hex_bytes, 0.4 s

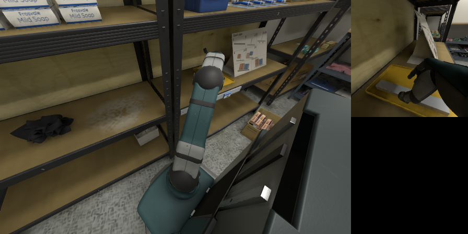R 251 421 862, -33 76 57, 87 0 49, 28, tips 15 17 124, 15 76 125, 6 43 74. Base. Head -46 49. Camera 1129, 0 75 66, 100 0 0

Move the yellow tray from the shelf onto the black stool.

7CD8288177F77F7809B68800800800800800800800800800800800800800800
